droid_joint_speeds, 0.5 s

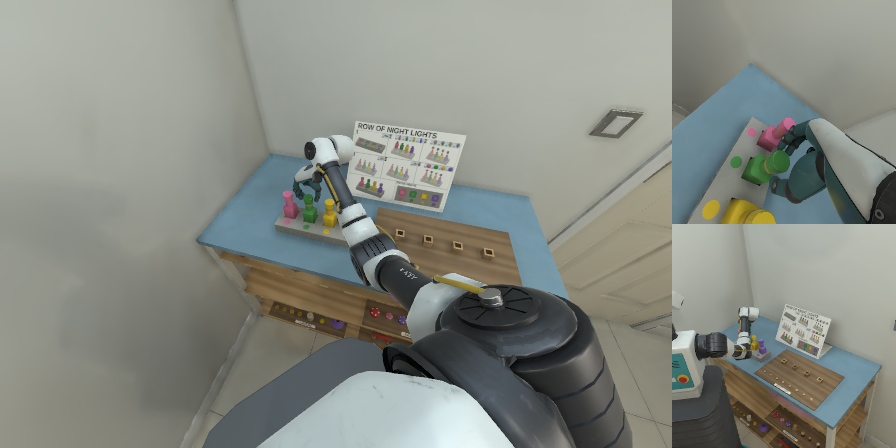R joints 41 13 78 34 -89 -35, 605 -269 150, 0 -1 -100, 80 60 -1, 39, tips 15 20 124, 24 74 125, 6 73 125, -10 40 66, -21 39 59. Torso joints 440. Base. Head -32 49. Camera 59 -46 680, 56 -34 -76, -52 -85 0

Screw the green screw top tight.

[0.37, 0.03, -0.63, 0.30, -0.28, -0.97, 0.74, 0.000, 0.016, 0.000, 0.000, -0.017, 0.000, 0.000, -0.014, 0.000, 0.000, 0.000, 0.000, 0.000, 0.000, 0.000, 0.000, 0.000, 0.000, 0.000, 0.00, 0.00]
